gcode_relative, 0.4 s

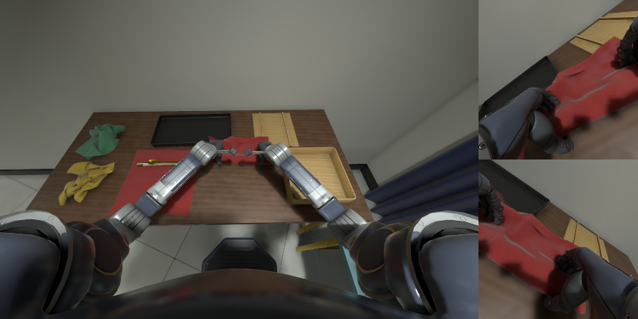R 534 -101 15, 2 10 -99, 100 -1 2, 66, tips 15 7 125, 21 88 126, 4 87 125, -13 82 122, -27 84 109. L 539 93 15, 2 -10 -100, -100 0 -2, 75, tips 15 -2 125, 21 -92 126, 4 -92 125, -13 -92 122, -28 -94 108. Base. Head 0 57. Camera 102 0 675, 54 0 -84, 0 -100 0

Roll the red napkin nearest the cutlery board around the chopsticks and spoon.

T1 G91 G1 X-2.4 Y0.1 Z0.0 A0.0 B0.0 C0.0 S58.8
T1 M100 (thumb) 0.1 7.3 0.0
T1 M100 (index) 0.0 -2.9 0.0
T1 M100 (middle) 0.1 -1.9 -0.1
T1 M100 (ring) 0.0 0.6 -0.5
T1 M100 (little) -0.9 -0.4 0.0
T2 G91 G1 X-2.1 Y-0.2 Z-0.2 A0.0 B0.0 C0.0 S58.9
T2 M100 (thumb) -0.1 -10.9 -0.2
T2 M100 (index) 0.0 4.9 0.0
T2 M100 (middle) 0.0 2.0 -0.4
T2 M100 (ring) 0.0 4.4 0.0
T2 M100 (little) 0.1 5.0 1.0
